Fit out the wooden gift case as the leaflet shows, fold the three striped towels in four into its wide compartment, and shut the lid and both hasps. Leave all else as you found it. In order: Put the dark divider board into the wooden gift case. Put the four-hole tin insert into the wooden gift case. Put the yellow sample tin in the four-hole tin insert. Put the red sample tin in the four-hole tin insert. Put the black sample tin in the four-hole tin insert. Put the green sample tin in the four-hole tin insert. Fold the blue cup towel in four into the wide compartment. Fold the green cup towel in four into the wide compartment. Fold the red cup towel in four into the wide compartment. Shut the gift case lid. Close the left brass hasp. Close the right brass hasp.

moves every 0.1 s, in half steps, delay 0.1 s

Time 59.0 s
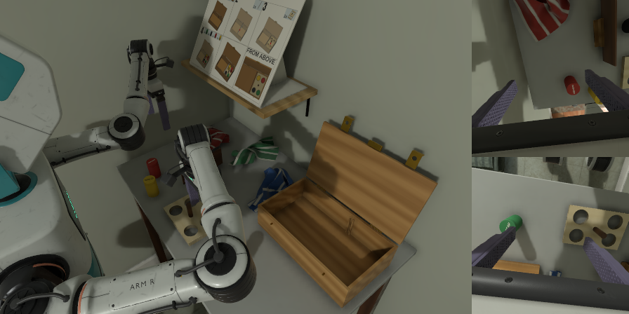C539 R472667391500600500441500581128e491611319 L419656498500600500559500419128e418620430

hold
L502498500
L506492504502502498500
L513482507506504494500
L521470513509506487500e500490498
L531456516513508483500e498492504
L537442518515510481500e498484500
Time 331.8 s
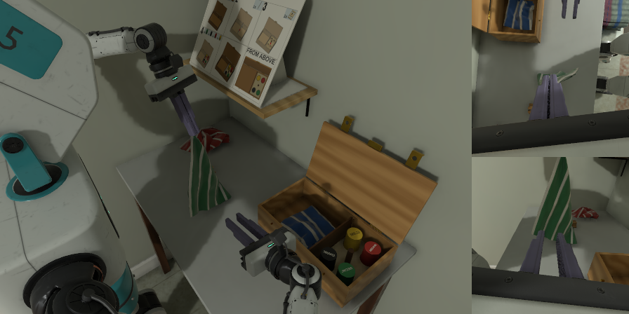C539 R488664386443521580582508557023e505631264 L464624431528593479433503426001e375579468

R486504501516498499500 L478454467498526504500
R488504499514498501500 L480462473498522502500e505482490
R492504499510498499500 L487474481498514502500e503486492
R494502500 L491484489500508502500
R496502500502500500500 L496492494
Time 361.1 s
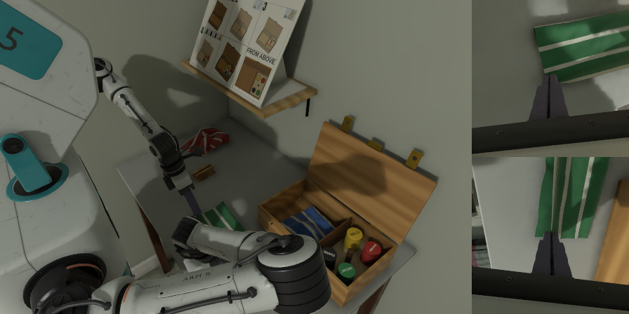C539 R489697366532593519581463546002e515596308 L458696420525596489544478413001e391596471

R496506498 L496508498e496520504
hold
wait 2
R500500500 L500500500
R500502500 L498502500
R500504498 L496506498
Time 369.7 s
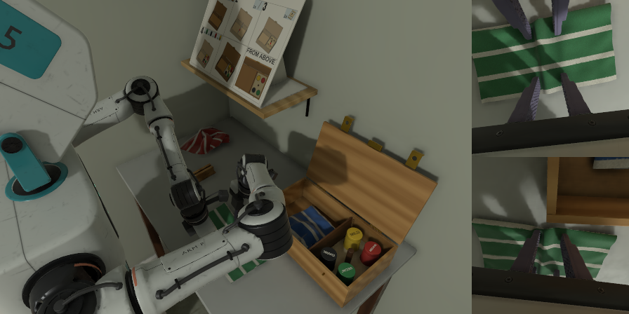C539 R493702401484598491550500413039e507610337 L474702390517598510550500413040e432599442

L500504500500500500500
hold
R500504500498500500494 L500506500500500500494
hold
hold
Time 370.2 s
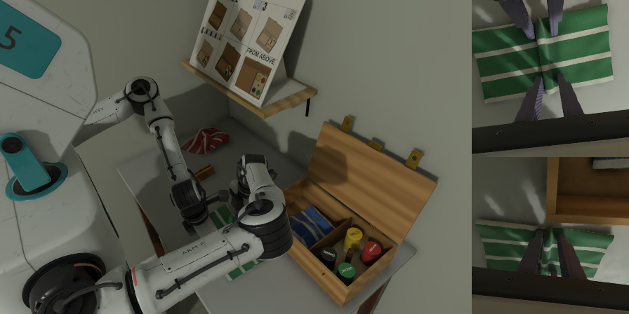C539 R493702401484598491550500413028e507610337 L474702390517598510550500413028e432600441

hold
R500504498500500502494 L498504502500500500495
hold
R502504498500500500500
hold
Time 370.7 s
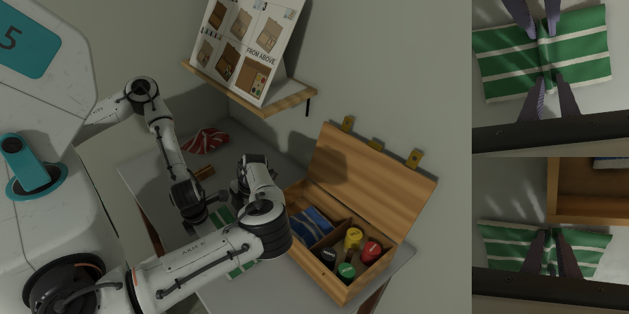C539 R493702401483598491550500413022e507610337 L474702390517598510550500413023e432599442

R500504498500500500494 L500506502500500502493
hold
hold
hold
R500504500498500500494 L500504500500500500495
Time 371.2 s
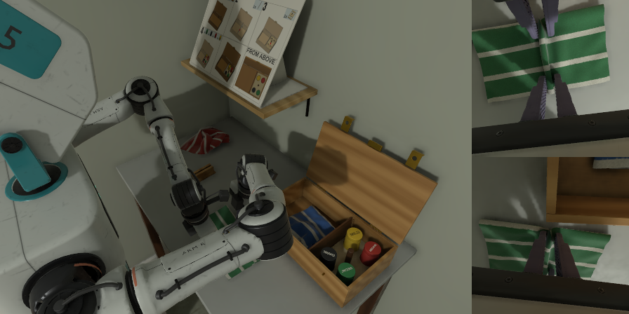C539 R493702401484598491550501413016e507610337 L474702390517598510550500413016e432600442

hold
hold
hold
R502504500500500500497 L498504500500500500496
hold
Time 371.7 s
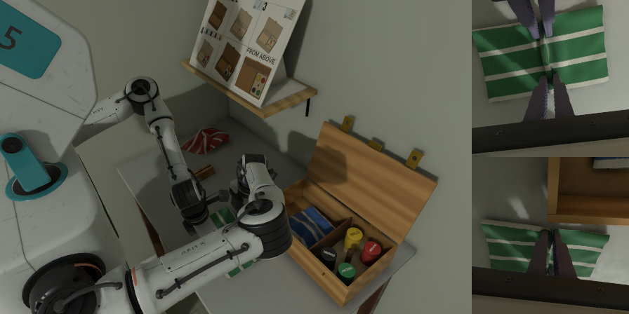C539 R493702401484598491550500413006e507610337 L474702390517598510550500413009e432600442

hold
hold
L500506500500500502495
L500506500500500502495
hold
hold
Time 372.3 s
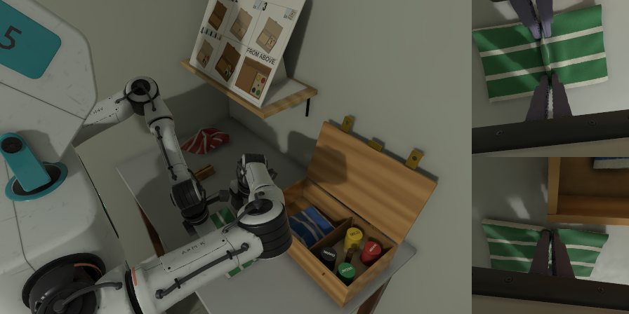C539 R493702401484598491550500413006e507610337 L474702390516598510550500413008e432600441

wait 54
R502500498 L498500500
R502494498 L498494500e498488500
R502484500500500500495 L500484500
R500472500 L500474500
R500466500e500476498 L500466500
R500462500e500474496 L500462500
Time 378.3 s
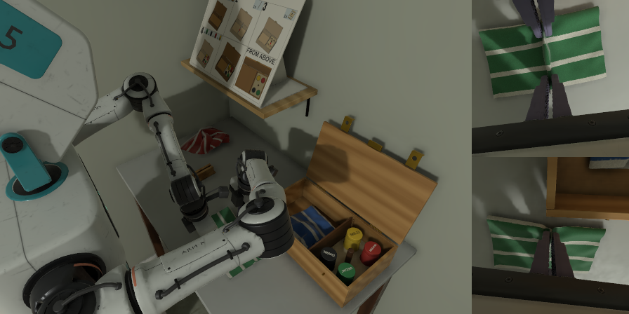C539 R493697401484598491550500413003e507608336 L474697390516598510550500413007e431597442

R500460500e500476496 L498460500
R500458500 L500460500500502500500
R500458498500502500500 L500458500
R502456498500504500500 L500456502500504500500
R502456498500504500500 L500456500500504500500
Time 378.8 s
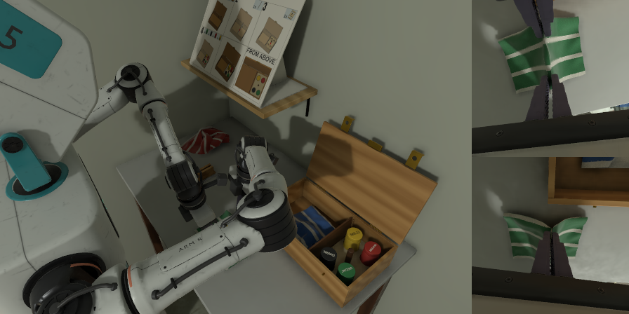C539 R493686401484598491549500413003e507600335 L474686390517598509549500413007e428590443

R502454496500506502500 L500454500500506500500
R504454494500508502500 L500454500500508500500e486474503
R506456494498510500500 L502456500500510500500e486474501
R507462489498514500500 L502462498500514500500
R511468485500518500500 L506468498500518500500
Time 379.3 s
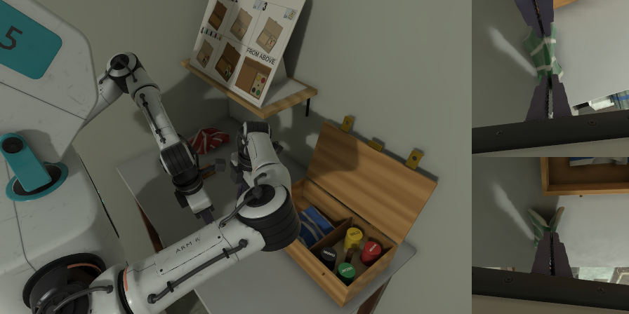C539 R494673399483598492542500409003e508594331 L474673390518598508542500409007e424584445

R513472479500524500500 L508474497500524502500
R514476475500528500500 L510478497500528502500
R516480473500530500500 L510480499500530500500
R518482475498532500500 L510480497500530498500
R518482475498532500500 L514482497500530500500
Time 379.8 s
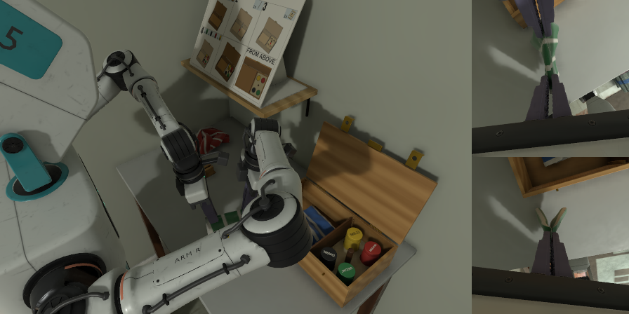C539 R498666393482598497518501402003e510589322 L476666389519598503518500402007e422583447

R518482473500530500500 L516482497500532500500
R516482473500530500500 L516482497500532500500
R516482475500532500500 L518484499500530500500
R518484475498532500500 L520484499500530500500e502500498
R518484475498530502500 L522484499500530500500
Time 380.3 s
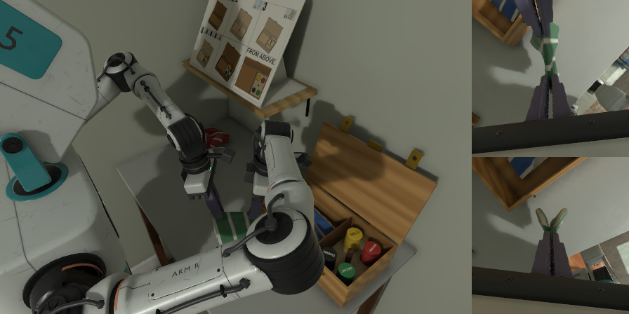C539 R503661386482598503488500401003e511586311 L481662389519598497488500401007e421585448

R516484475500530500500e498484464 L522484499500530500500
R516486475500530500500 L522486501500530500500
R517486477500530500500 L524488500500530500500
R519488477500532500500 L526490500500530500500
R519490479498532500500 L528490500500532500500
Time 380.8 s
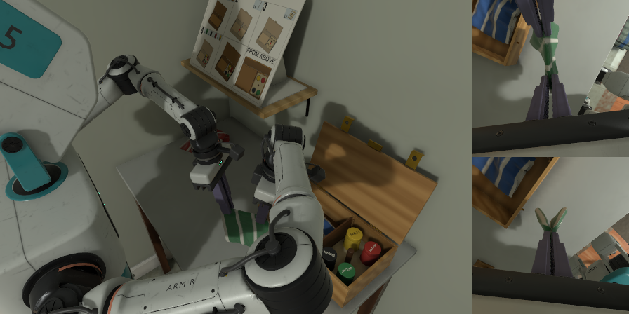C539 R508657379483598508460501408003e511583301 L487658389517598492459499409007e423586448

R517490479498530500500 L530490500500532500500
R517492479500530500500 L530492500502530498500
R519494481500532500500 L532492500502530498500
R519494481500532500500 L532494500500530500500
R517496483498530500500 L532498500500530500500
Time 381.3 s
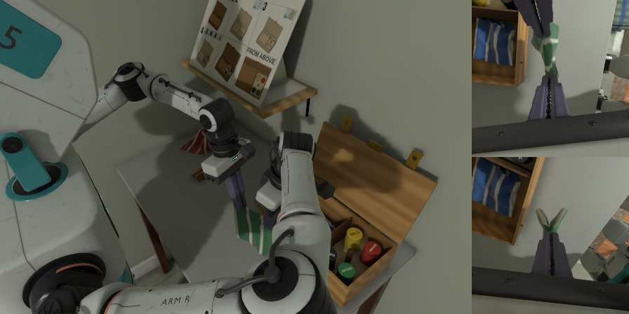C539 R513655374486598513434500425003e510582292 L496655388514598487434500425003e427590445

R515496485498526500500 L530498500500526498500
R513496487500522500500 L526498502500522500500
R509498489500516500500 L518496501500516500490
R508500493500512500500 L512498501502510500500
hold
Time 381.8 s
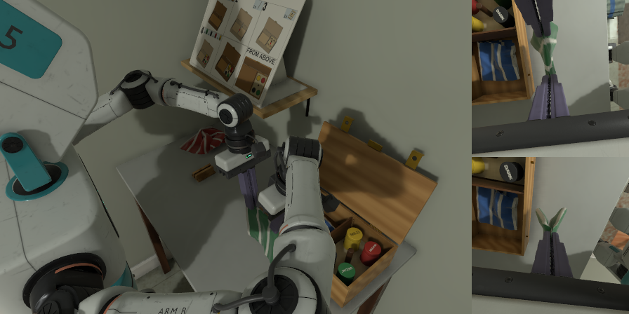C539 R516654370488598515420500440003e509582287 L503654388511598484420499440003e432594440

R502500498 L500500502500502500500
hold
hold
hold
hold
hold
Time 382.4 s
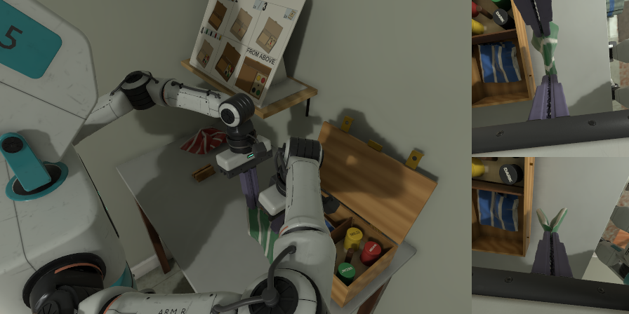C539 R517654370488598516419500441003e509582286 L503654388511598484419499442003e432594439

hold
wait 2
R504500502500500498500 L504502504502500498500
R510502505 L509504507
R517506511502500496500 L515508513504498498500e500496496
R523510517502500494500e501498514 L523510519504498496500e504496494
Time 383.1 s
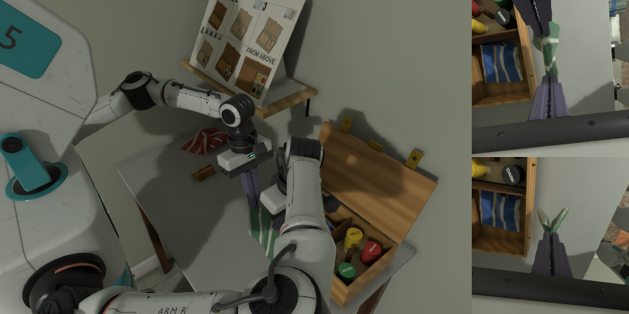C539 R518655371489598516419501441003e509582287 L505655389512598485419501442003e432594439

R531512520504500494500e501498518 L530510524506500494500
R536512524504500494500 L534512526506500494500
R536514524505500492500 L536514528506500494500
R538512524505500490500 L536512528507500491500
R538508526507502489500 L536510528507500489500
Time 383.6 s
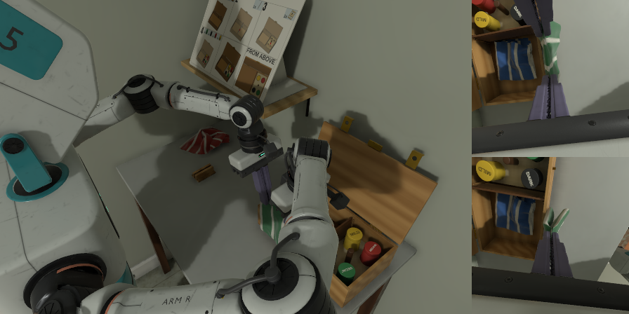C539 R527658377495598520419508441003e510582291 L513658396517598489419508442003e434595437

R540508525507500489500 L538508530507498489500
R540508525507500489500 L538508530509498489500
R540508525507500489500 L536510530509500489500
R536512526507500489500 L536512528507500489500e504502494
R536516524505500490500 L534516528507500489500
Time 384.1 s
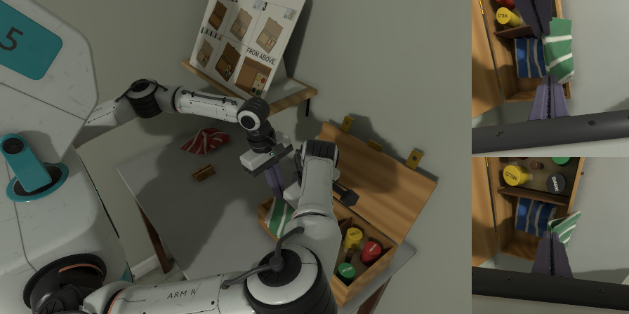C539 R537660385504596526421519442003e512585296 L523661403526596495420519443003e436598435

R533522520505502490500 L532522524507500489500
R529526520507502489500 L530528522507498491500
R527530518507500489500 L528530522507498491500
R527532516505500492500 L525530520507500491500
R527532518505500492500 L525532520505500492500
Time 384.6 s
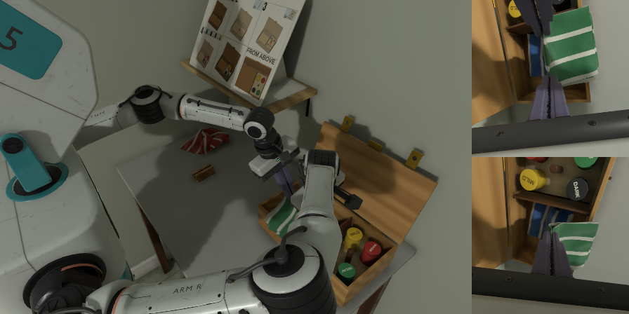C539 R545667390512594532422529444003e513588299 L531668409534594501422528444003e437601433

R527532516505500492500 L525532520505498492500
R525532516505500492500 L525532520507498491500
R525532516505500492500 L525530520507500491500
R525530514505500492500 L523530519506500494500
R525528514506500494500 L521528519504500494500
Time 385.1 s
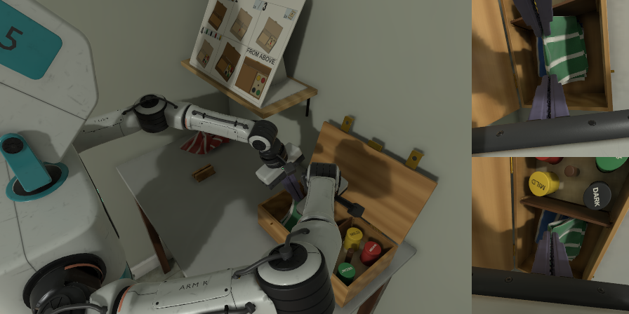C539 R551676395518592536425536445003e514593303 L538676414540591506424537446003e439607431

R523526515504500494500 L521526519504500494500
R523524515504502494500 L521526519506498494500
R521526513504502494500 L519526517
R521526513 L519524517504500496500
R519526511502500496500 L519524515504500494500
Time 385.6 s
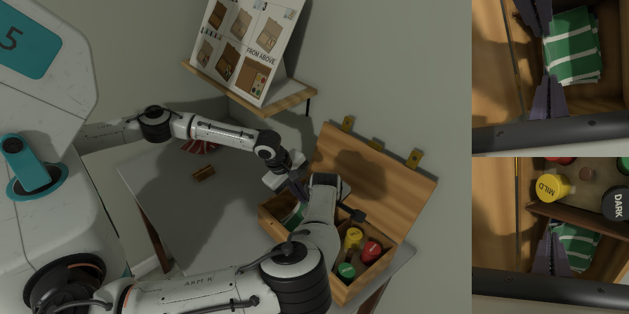C539 R557683399522589539426542447003e515598307 L544683418544590508426541447003e441613427

R517524511504500496500 L517524515
R514524507 L511524511504498498500
R510524505502500496500 L509524509504498498500
R508522503 L507522508
R506518502 L505518508502500498500
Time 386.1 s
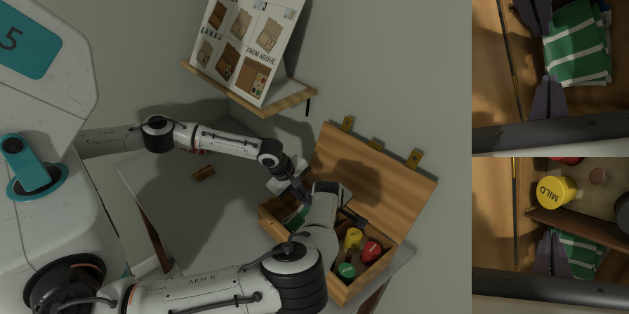C539 R561690402524588541428545447003e515603310 L547690420546588510427544448003e442618423

R504514500 L504514506
R504508500 L502510506
R504504500
hold
hold
R502500498502500498515 L500500502500498500515
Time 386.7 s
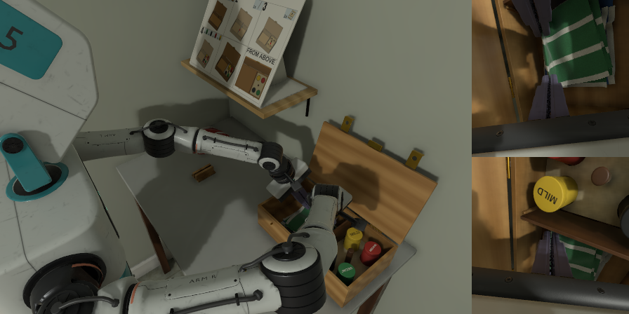C539 R561693403525588541428545447003e515605312 L548693421547588510427545448003e442621421

hold
hold
hold
hold
hold
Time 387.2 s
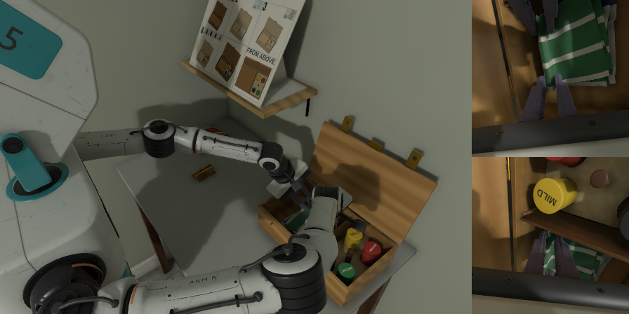C539 R562693402525587542428546448018e516605311 L548693421547588511428545448018e442621421

hold
hold
R500496502 L502496500502500498503
R500494502500500500503 L504492502
R502488502500500500503 L504486504
R504480502500500500503 L502480502
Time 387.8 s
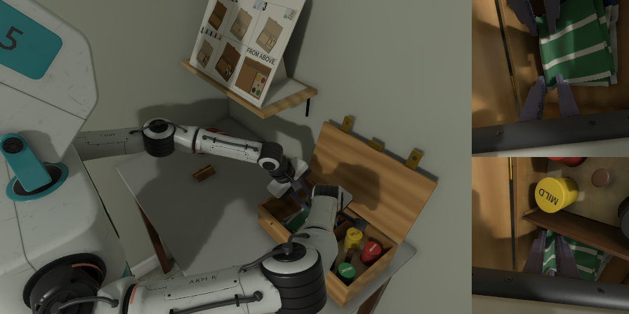C539 R562692403525587542428546448018e515605311 L548692422548587512428546448021e442620421

R504472502500500500503e498480498 L500474500e497476510
R500468498 L498468500
R494464494498498500500 L492464499
R491464491496496500504 L486462495498500500504
R487468491492492499500 L480464493496502502500
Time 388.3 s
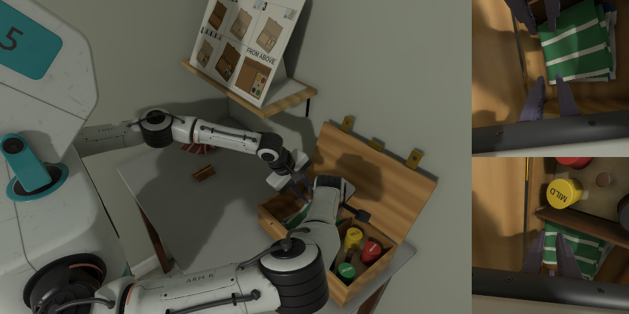C539 R561683402525588541429546447025e515600310 L547683421548587511428546448021e442614424

R483474491488488497500 L476470494494502504500
R482480493484482495500 L473474490494502504500
R481484491480478493500 L469476488492502505500
R479484491477476491500 L467478488492502505500
R479486491477476491500 L465478488492502505500
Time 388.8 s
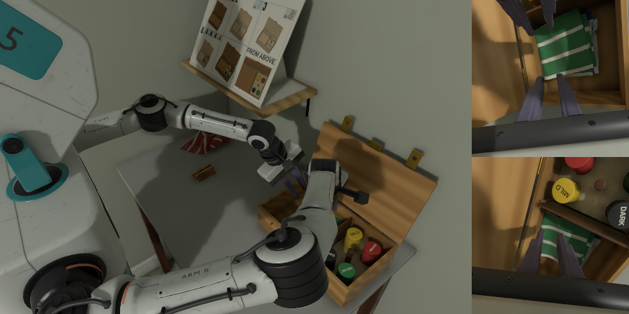C539 R557677399524592532441540430025e514595310 L540675419545589506426541447025e438608433

R479486491480476493500 L465478488492502505500
R479488491480474493505 L465480490492500505500e482480527
R482488493480474495500 L462484497494500506500e482480525
R482488495482472497500 L456486505496498506500e480478527
R482492495486472499500 L453488513499496508500
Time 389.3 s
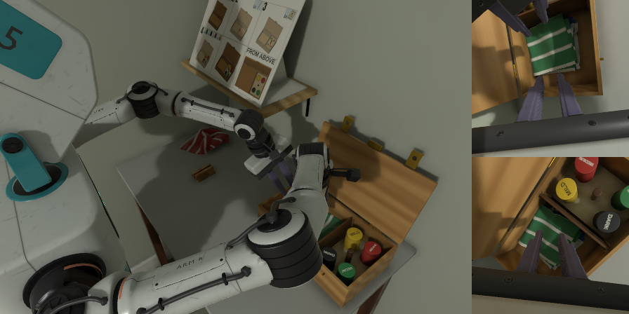C539 R551673397524595520463527411030e512590315 L530670416542591500424535445025e432602442

R482494495488470501500 L449492519499496510500
R482494497488468503500 L447494522499494512500
R484494497488470505500 L444494526501494512500
R484494497490470505500 L444494528503494512500
R482494497490468505500 L444494528503494512500
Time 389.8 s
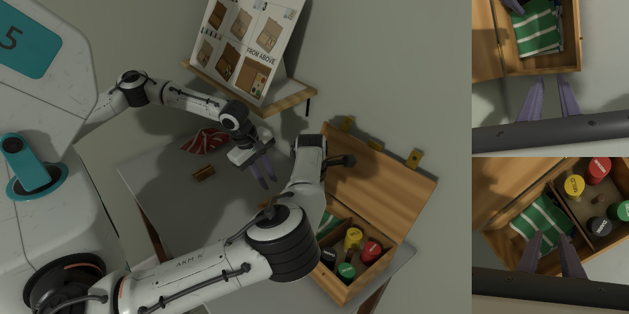C539 R547671396517598514490516402030e512590316 L515667422534594502425528441025e425598450

R482494495488468505500 L444496526501494512500
R484494497488470503500 L446494528501494512500e471480520
R484494497490470503500 L444494532503494512500
R484494495492470505497 L442496534503494514500
R484492495496472504500 L443500542503492514500
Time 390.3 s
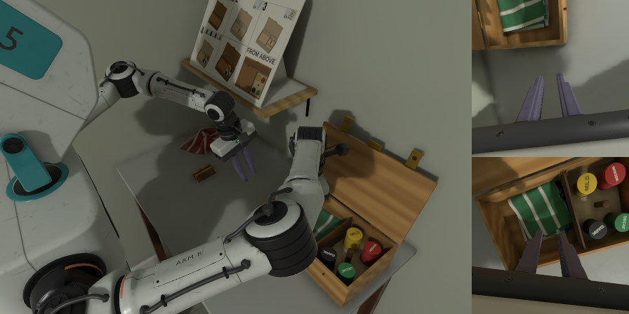C539 R542669395510599508520506402030e511590319 L499666430523597506426522437025e416594457

R484492497498476504497 L441502552505494516500
R484490497500478506497 L438502560509494517500
R484490495503478508500 L438502568509494517500e471488516
R484492493503480508500 L439504570509494517500
R484490495504480506500 L439506570509494519500
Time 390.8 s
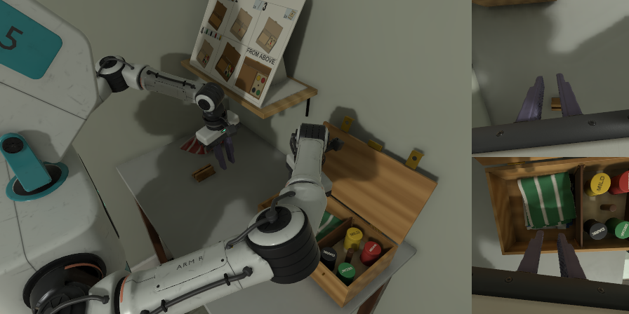C539 R537667394503599510541508409027e512591316 L482666446508599513427515433025e408592462

R484490497504480506500 L439504570509494519500
R484490497505480508500 L439504572511494517500e473494512
R482490495505478508500 L437504570511496517500e473494512
R484490493504478506500 L437504570509496517500e475498512
R482490495504480506500 L442508568509494515500
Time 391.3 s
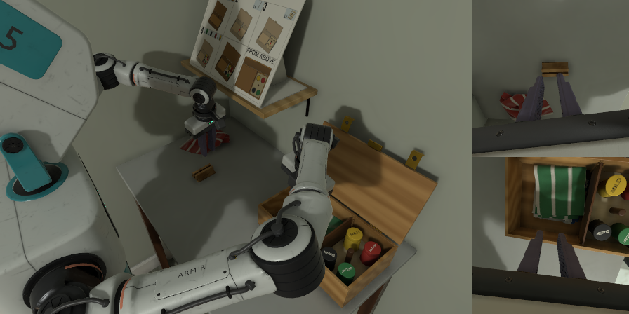C539 R533664392494599514558514420027e513591312 L465668465491597521428508431025e399591466

R482492495504480506500 L446514566509494515500
R484492495508480503500 L450520565507494514500
R482494495510480503500 L454526563505494510500
R480494495510480501500 L456530561505496508500
R480494495512478501500 L460532559505496508500e484510507
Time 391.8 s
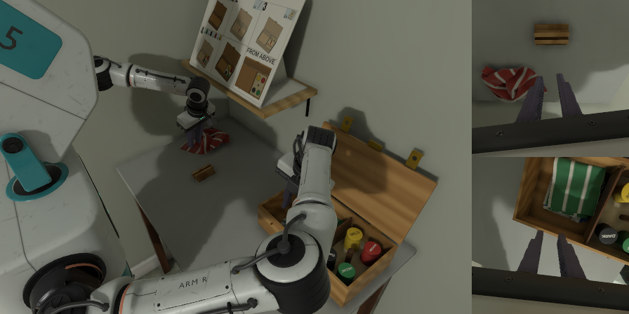C539 R527662391488597519572522434027e514593307 L450673483478594526431504427025e392594470

R482494493512478501500e502502472 L460532561505494508500
R482494493512480501500 L462530559505494508500
R482492495512480501500 L460532559505496508500
R482494493510480503500 L460532559505496508500
R482494495510482501500 L465526552502496506500
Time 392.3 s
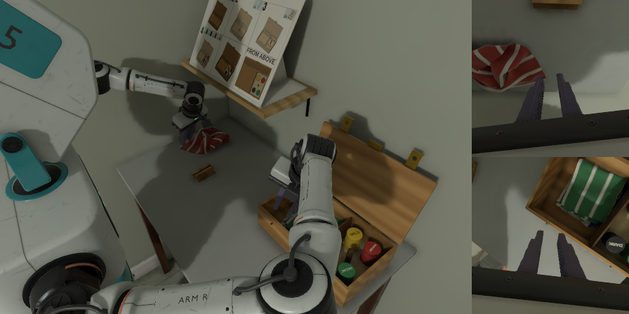C539 R522660389482595527583529453027e515594299 L439682500470591528435501424025e388598472

R484496495508486501500 L469524544502496506500
R490496497506490502500 L478516532
R494498498504492502500 L487510521502500502500
L495504510502500502500
hold
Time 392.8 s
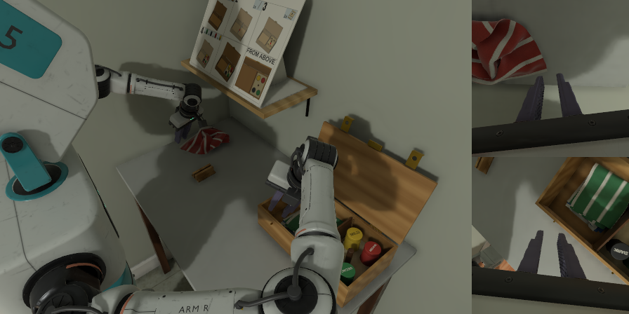C539 R519659388478593531588533464027e515596295 L432687509465589529437500423025e387602473

hold
L500502500
L500506504500498498500
L498512506500498496500
L497518508500498496500
L495522512498498496500
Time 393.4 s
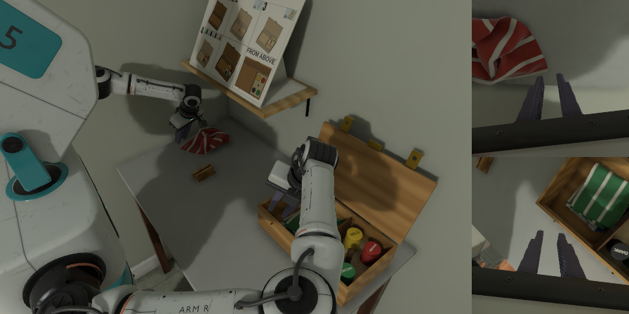C539 R519659388478593531587533464027e515596295 L432688510466590528437501422025e386603473

L495524514498496494500
L495526514499496492500
L493526514500496494500
L495522514500496494500
L497522512e496506500
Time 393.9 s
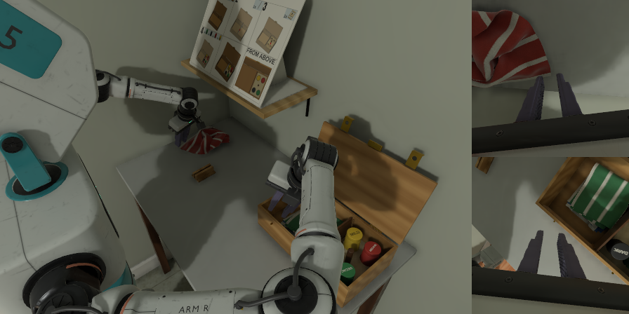C539 R519659388478593531587533464027e515596295 L431695513469592526440503420025e384606474

L497520508500500496500e498500500
L498516504e500506502
L498514502500498498500e498506500
L498514502
L500510502500500500500
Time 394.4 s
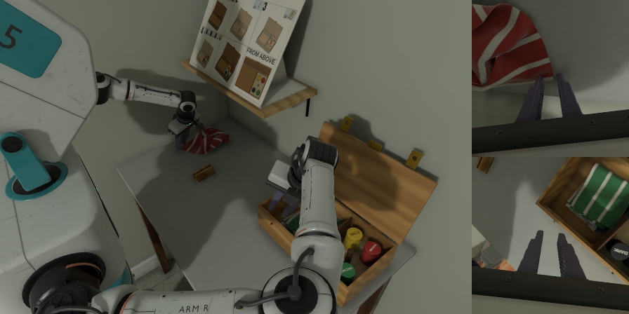C539 R519659388478593531587533464027e515596295 L430700515472593525442505419025e384608474

L502506500
L500506500
L500506500
hold
hold
L500504500500500500496
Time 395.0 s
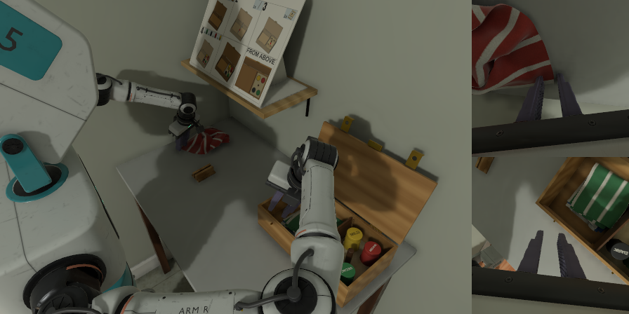C539 R519659388478593531587533464027e515596295 L430702516472593525442505419025e385609474

R500500500
L500504500500500500491
hold
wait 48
L498504498498500500494
hold
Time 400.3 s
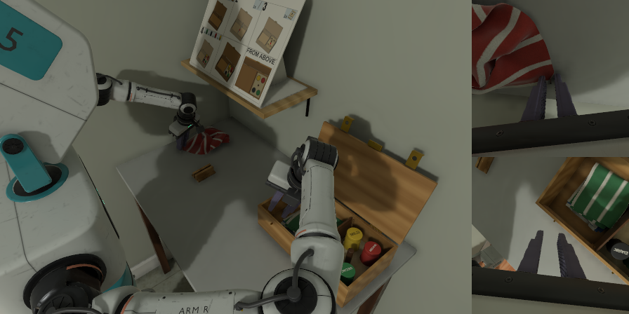C539 R519659388478593531587533464027e515596295 L430702516472593526442505419016e385609474

L498504500500500500494
hold
hold
L498504498498500502500
L498504498498500502497
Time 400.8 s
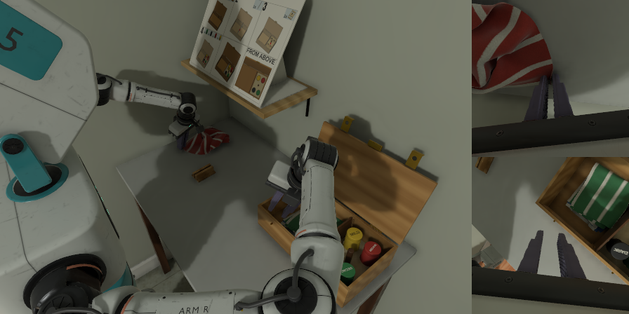C539 R519659388478593531587533464027e515596295 L430702516472593526442505419010e384609474

hold
hold
hold
hold
L498506500500500500503
L498506500500500500495
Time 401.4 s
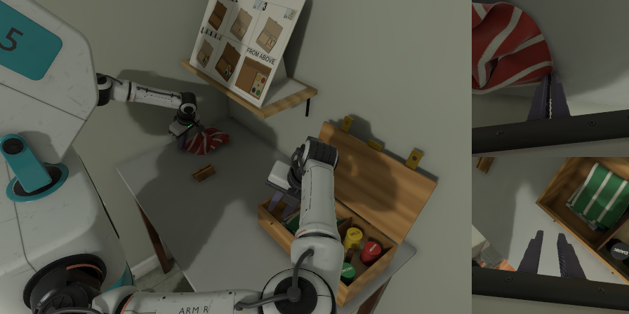C539 R519659388478593531587533464027e515596295 L430701516472593525442504419005e385609474

hold
hold
hold
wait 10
R500500500500498500496 L498502498
R498500500502498500500 L498496496500502502500
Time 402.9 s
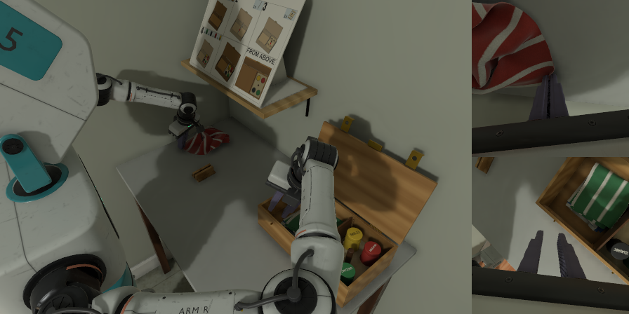C539 R519659388478593531587533464027e515596295 L430701516472593525442505419002e385609474

R498500500504498500500 L500488496
R498500498504496500500 L500480494502502502500
R498500498504494500500 L499474492502502504500
R496500500506492500500 L499470490502502504500
R496500500506492500500 L499468488502504504500
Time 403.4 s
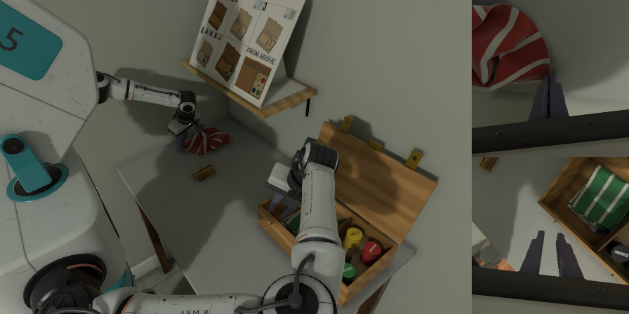C539 R519659388477592533589533468023e515597293 L430697514471592527440505420002e384607474

R496500498506492500500 L499468490502504504500
R496500498506492500500 L499470490502502506500
R496502498506492502500 L501468490504502506500
R496502498506492502500 L501468488504504504500
R496500498506494500500 L499466488502504504500e498480498
